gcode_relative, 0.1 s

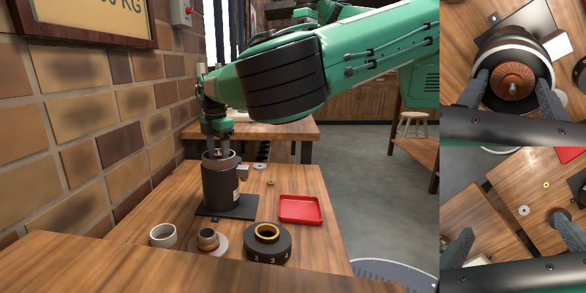R 424 19 467, 0 0 -100, 0 100 0, 110. L 547 376 173, 0 0 -100, -95 32 0, 65. Camera 119 901 429, 59 -74 -32, -79 -61 -6

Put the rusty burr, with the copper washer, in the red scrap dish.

T2 G91 G1 X-0.6 Y-0.2 Z-0.7 A-0.1 B0.2 C0.0 S24.9
